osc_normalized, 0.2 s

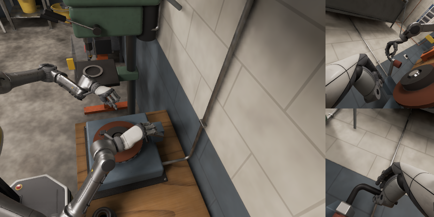R 802 -168 222, 77 29 -57, 60 0 80, 29, tips 14 24 135, 25 70 136, 7 69 135, -11 69 131. L 687 87 132, 51 -59 -63, -41 48 -78, 0, tips 23 -48 87, 19 -49 133, 6 -47 80, -11 -43 71. Camera 612 -715 998, 27 63 -73, 95 -29 10

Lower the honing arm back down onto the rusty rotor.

[-0.145, 0.002, -0.132, 0.017, 0.024, 0.015, 0.77, 0.003, 0.022, 0.000, 0.000, 0.000, 0.000, 0.000, 0.000, 0.000, 0.000, 0.000, 0.000, 0.000, 0.001, 0.000, 0.000, 0.000, 0.000, 1.00, 0.000, 0.000, 0.000, 0.000, 0.000, 0.000, 0.000, 0.000, 0.000, 0.000, 0.000, 0.000]
